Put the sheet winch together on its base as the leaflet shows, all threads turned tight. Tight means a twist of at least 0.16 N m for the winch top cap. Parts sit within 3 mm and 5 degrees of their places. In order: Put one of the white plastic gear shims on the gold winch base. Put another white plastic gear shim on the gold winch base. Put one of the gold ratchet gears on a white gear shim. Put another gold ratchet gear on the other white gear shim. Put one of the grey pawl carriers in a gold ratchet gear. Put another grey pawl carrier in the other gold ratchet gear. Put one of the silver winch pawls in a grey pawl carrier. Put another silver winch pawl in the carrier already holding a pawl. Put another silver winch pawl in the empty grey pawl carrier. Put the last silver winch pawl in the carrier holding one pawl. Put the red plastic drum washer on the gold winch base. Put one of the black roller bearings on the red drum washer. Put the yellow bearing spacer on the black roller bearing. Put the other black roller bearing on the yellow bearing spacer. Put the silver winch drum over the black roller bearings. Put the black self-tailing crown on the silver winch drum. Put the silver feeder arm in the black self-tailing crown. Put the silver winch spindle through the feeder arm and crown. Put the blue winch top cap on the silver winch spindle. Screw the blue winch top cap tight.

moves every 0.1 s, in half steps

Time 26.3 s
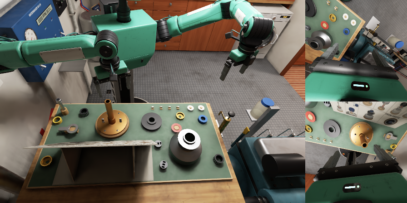C550 R467630371500600500411500454110e375589368 L596619393500600500589500545110e607579485

R499498502 L499498502
B501503497
B503511489
B506522477
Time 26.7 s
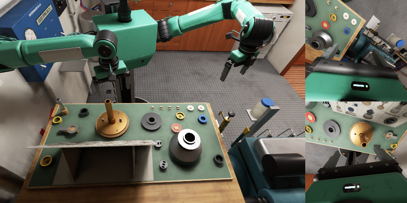C550 R466630371500600500410500457110e375589370 L596619390500600500590500543110e609579483

B509533466
B512542458
B515549450
B517554443
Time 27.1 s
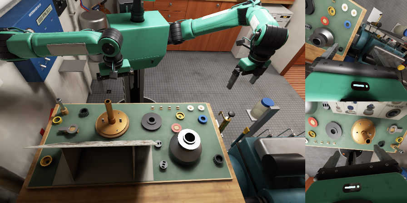C550 R470630375500600500405500469110e378589384 L601619376500600500595500530110e624579468

B519559438
B520562435
B520561436
B519560438
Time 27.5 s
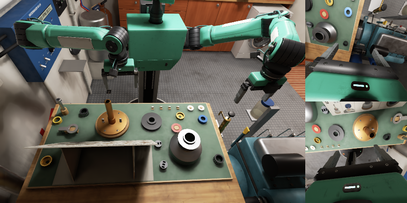C550 R474630378500600500401500489110e386589406 L603620354500600500599500511110e643579439

B517555443
B515550448
B513542456
L493496505 B510534465
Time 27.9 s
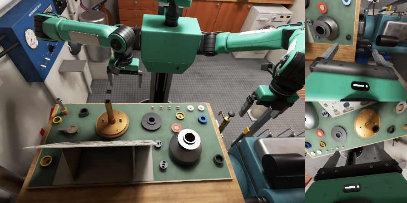C550 R478630380500600500400500504110e395589422 L602620337500600500600500496110e655579414

B507524476
B504512487
hold
hold
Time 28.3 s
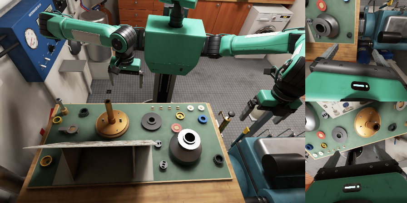C550 R479630381500600501400500507110e398589426 L601620333500600500600500493110e658579406

hold
hold
hold
hold
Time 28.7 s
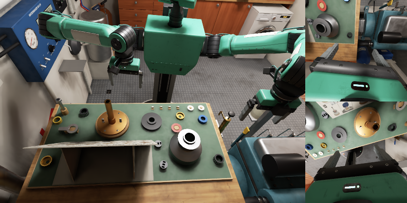C550 R479630381500600501400500507110e398589426 L601620333500600500600500493110e658579406

hold
hold
hold
R500500503 L500500503
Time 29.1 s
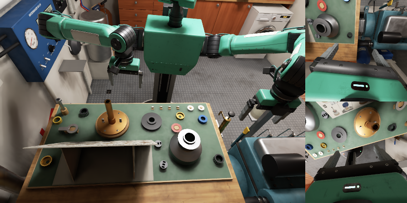C550 R479630381500600500400500507110e398589426 L601619333500600500600500493110e658579406

Re501494496 Le500494494
Re498490496 Le501490496
Re498488496 Le502486494
Re498486493 Le502486494
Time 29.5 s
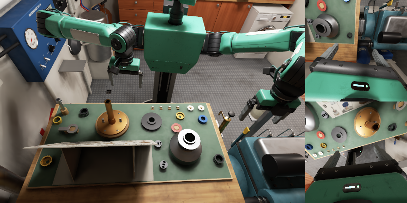C550 R479630381500600501400500507110e398587426 L601620333500600500600500493110e658577406

Re498482493 Le502482494
Re498482493 L500500503e504480493
R500500503e498480493 Le504478493
Re498478493 Le504476493
